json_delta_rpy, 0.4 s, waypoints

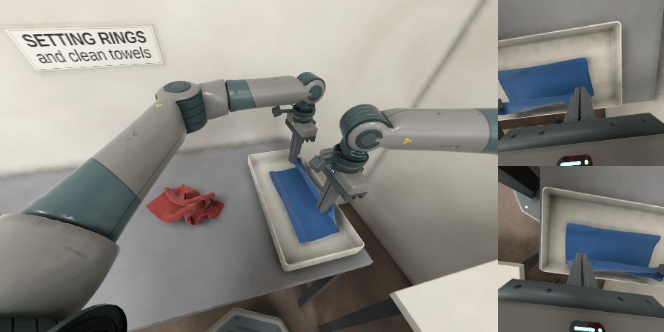R 463 -144 918, 1 1 -100, 92 40 1, 2. L 663 -57 916, -1 0 -100, 92 40 0, 2. Base. Camera 138 12 1350, 72 14 -68, 18 -98 0

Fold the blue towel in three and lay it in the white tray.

{"right": {"position": {"x": -27.4, "y": 59.7, "z": -53.7}, "rotation": {"roll": -0.2, "pitch": 0.2, "yaw": 0.0}, "grip": 0.00}, "left": {"position": {"x": -24.3, "y": 60.5, "z": -52.9}, "rotation": {"roll": 0.1, "pitch": -0.2, "yaw": 0.1}, "grip": 0.00}, "base": {"forward": 0.0, "left": -0.1, "turn_left": 0.0}}
